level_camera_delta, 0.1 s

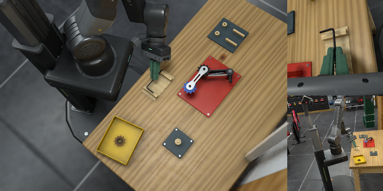R -59 1063 466, -9 72 -69, -68 46 57, 3. Camera 1109, -9 94 34, 100 9 0

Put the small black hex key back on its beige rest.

R500506500501500499497
